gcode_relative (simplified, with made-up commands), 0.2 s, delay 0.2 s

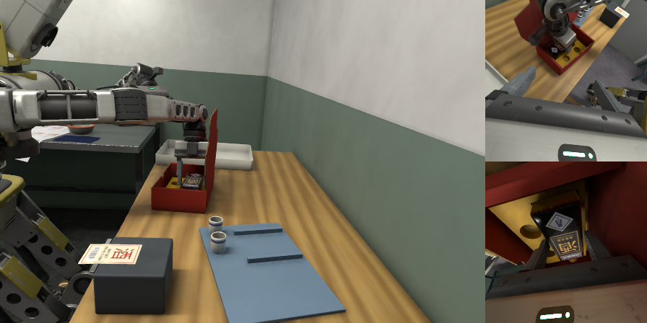R 503 -10 43, -3 -39 -92, 98 -18 5, 68. L 391 191 202, 32 -72 -62, -91 -41 0, 110. Base. Camera 457 -990 411, 19 94 -29, 98 -17 7

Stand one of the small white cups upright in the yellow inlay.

T1 G91 G1 X-3.5 Y0.5 Z23.7 A-0.4 B-3.0 C0.0 S67.8
